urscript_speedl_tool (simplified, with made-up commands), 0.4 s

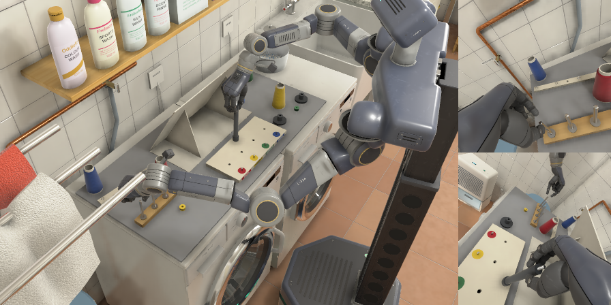R 28 1045 1304, 1 100 0, -68 1 -74, 10, tips 15 35 124, 24 59 125, 6 60 126, -10 41 57, -21 41 52. L -278 1096 931, 4 98 21, 91 5 -42, 8, tips 15 -30 124, 15 -63 126, 6 -44 74, -10 -41 66, -21 -39 60. Base. Camera 1229, 0 70 72, 100 0 0

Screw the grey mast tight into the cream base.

right: speedl(in_tool([0.002, 0.002, 0.000, 0.00, 0.01, 1.30]), a=5)
right: rq_move(255)
right: set_thumb([-0.001, -0.002, 0.002])
right: set_index([0.000, 0.000, 0.000])
right: set_middle([0.000, 0.000, 0.000])
right: set_ring([-0.002, 0.002, -0.003])
right: set_little([-0.001, 0.003, -0.003])
left: speedl(in_tool([0.000, 0.000, 0.000, 0.00, 0.00, 0.00]), a=5)
left: rq_move(234)
left: set_thumb([0.000, 0.000, 0.000])
left: set_index([0.000, 0.000, 0.000])
left: set_middle([0.000, 0.000, 0.000])
left: set_ring([0.000, 0.000, 0.000])
left: set_little([0.000, 0.000, 0.000])
set_base([0.000, 0.000, 0.000])
